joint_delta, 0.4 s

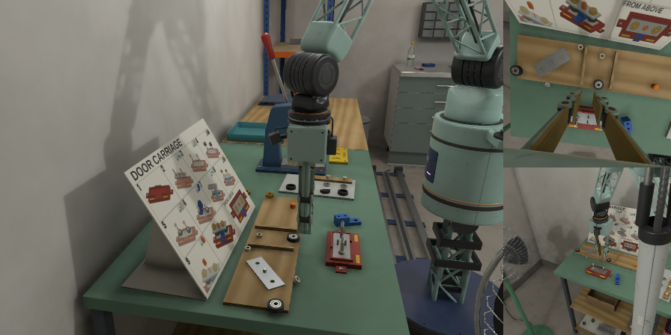R joints -50 47 97 1 36 50, 548 630 884, -1 0 -100, 0 -100 0, 31. Torso joints 145. Base. Camera 505 1465 1338, 19 -91 -36, -98 -20 -1

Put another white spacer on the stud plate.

R553532435492532454500 B500500500
